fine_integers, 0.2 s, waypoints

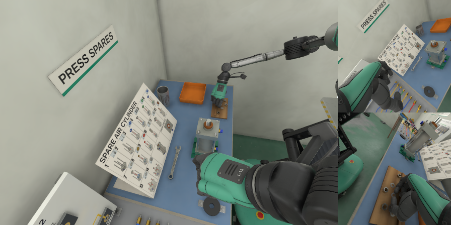R 427 -274 3, -1 1 -100, 17 98 0, 3, tips 18 33 106, 19 59 107, 7 43 72, -10 40 64, -21 39 58. L 439 322 362, 1 0 -100, -91 42 -1, 32, tips 16 -15 108, 16 -79 108, 6 -43 74, -10 -40 66, -21 -39 59. Base. Camera 475 452 729, 25 -63 -74, -96 -26 -10
42658,-27417,334,-2734,-31212,-90,265,1773,3327,10619,1851,5855,10729,656,4330,7203,-986,3990,6406,-2124,3928,5764,43886,32244,36210,-16926,26356,-39,3159,1590,-1454,10756,1576,-7877,10771,627,-4349,7413,-953,-3991,6610,-2142,-3905,5948,0,0,0

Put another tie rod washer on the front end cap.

42591,-27513,959,-2732,-31213,-186,23,1836,3620,10470,1881,5497,10611,655,4328,6915,-986,3990,6118,-2094,3979,5416,43884,32247,36219,-16977,26353,-67,3161,1586,-1448,10762,1555,-7889,10772,629,-4350,7424,-956,-3983,6610,-2108,-3906,5852,58,-67,0
